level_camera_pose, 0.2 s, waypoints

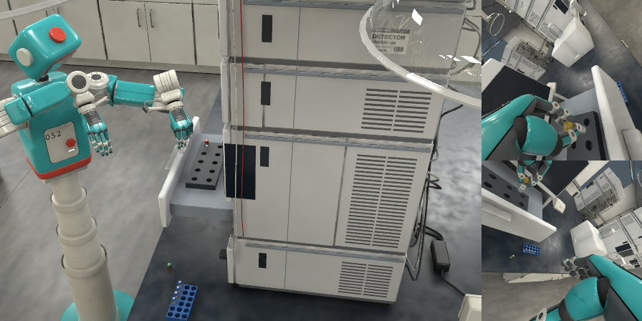R -365 763 1151, 0 100 0, 59 0 -81, 63, tips 10 -8 81, 14 69 82, 3 70 83, -8 70 80, -19 69 68. L -165 775 1167, 5 99 -11, -44 12 89, 6, tips 11 -21 82, 16 -35 83, 4 -37 83, -7 -27 40, -14 -27 36. Camera 1147, -1 58 82, 100 1 0
R409691538500600500559500419063t500500500i500500500m500500500r500500500l500500500 L459694542505599489456512589006t500500500i500500500m500500500r500500500l500500500

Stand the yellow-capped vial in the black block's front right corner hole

L465697535506599491452511587000t501493498i499502499m500504498
